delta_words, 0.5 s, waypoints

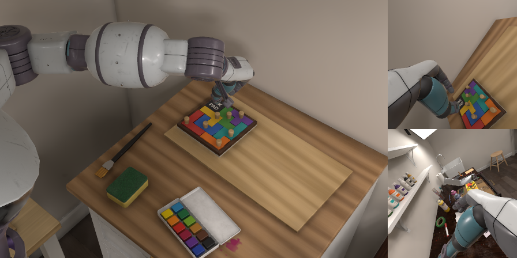R 462 800 299, 63 52 58, 58 17 -79, 119, tips 21 -14 152, 30 130 154, 6 130 155. L 71 911 942, -21 94 27, -78 0 -62, 14, tips 21 -34 153, 23 -82 155, 9 -54 93. Base. Camera 1082, -1 74 67, 100 1 0

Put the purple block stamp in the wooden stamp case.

R right 0 tipaway 0 L left 26 up 27 near 25 cw 6 open 1t500500500i500501500m500500500 B500500500
